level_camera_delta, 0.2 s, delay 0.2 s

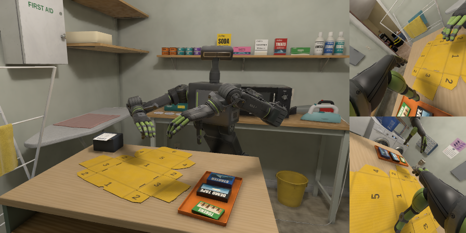R -121 341 1047, 14 94 -31, 38 -34 -86, 96, tips 15 -36 106, 21 130 107, 4 130 108, -13 131 104, -30 123 86. L 38 256 809, -28 96 -5, 94 28 20, 96, tips 15 12 123, 21 -106 124, 4 -106 125, -13 -107 122, -28 -104 102. Base. Camera 445, 0 21 98, 100 -1 0

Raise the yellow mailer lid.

R500499500t500500500i500500500m500500500r500499500l499502497 L455573496496506515500 B500500500
